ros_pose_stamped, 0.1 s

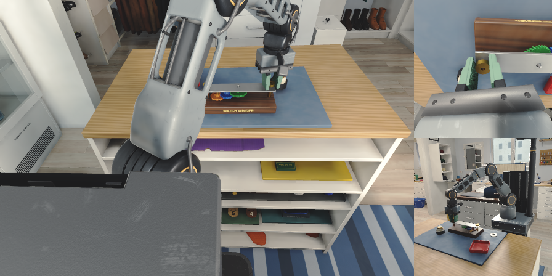R 480 -255 87, 0 0 -100, -23 97 0, 23. Base. Camera -208 -115 503, 73 7 -68, 5 -100 -5
pose: {position: {x: 0.4804, y: -0.2549, z: 0.0873}, orientation: {x: -0.114, y: 0.994, z: 0.001, w: 0.002}}
gripper: {position: 0.0232}
base: {forward: 0.0000, left: 0.0000, turn_left: 0.000}

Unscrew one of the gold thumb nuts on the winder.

pose: {position: {x: 0.4795, y: -0.2549, z: 0.0883}, orientation: {x: -0.358, y: 0.934, z: 0.002, w: 0.001}}
gripper: {position: 0.0140}
